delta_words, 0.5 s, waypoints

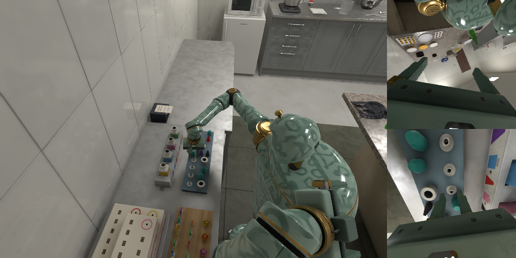R 2 967 800, 0 100 0, -100 0 1, 29. L 282 410 188, 81 48 34, -4 -54 84, 110. Base. Camera 1846, 0 69 72, 100 0 0

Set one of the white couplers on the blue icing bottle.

R down 26 tipaway 0 L right 0 B500500500
